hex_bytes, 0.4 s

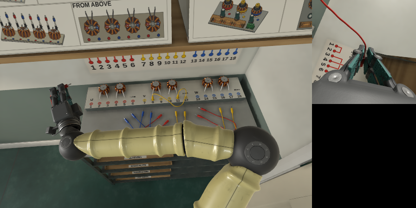R -363 532 404, -46 1 89, -10 -99 -4, 10. Base. Camera 965, -2 84 54, 100 3 0

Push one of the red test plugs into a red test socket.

81755B7AE833711AF8F0B800800800
